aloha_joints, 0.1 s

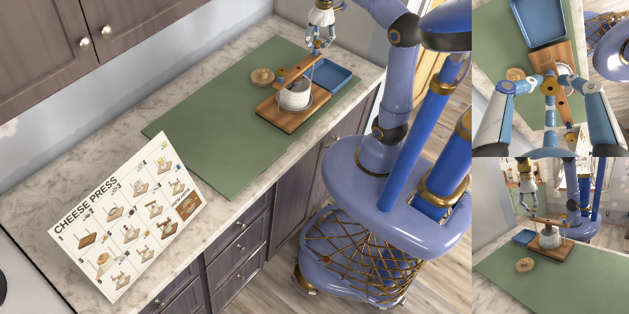R joints 18 4 4 90 0 85 -146, 435 -97 263, 0 0 -100, -67 74 0, 28, tips 0 -22 147, 19 11 147, -19 11 147. Torso joints 506. Base. Camera -229 1039 1231, 43 -45 -78, -73 -68 -1
[0.313, 0.077, 0.063, 1.576, -0.002, 1.487, -2.556, 0.20, 0.000, -0.022, 0.147, 0.019, 0.011, 0.147, -0.019, 0.011, 0.147, 0.506, 0.000, 0.000, 0.000]

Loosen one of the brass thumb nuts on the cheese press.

[0.299, 0.074, 0.049, 1.579, -0.001, 1.486, -2.260, 0.22, 0.000, -0.024, 0.147, 0.021, 0.012, 0.147, -0.019, 0.011, 0.147, 0.506, 0.000, 0.000, 0.000]
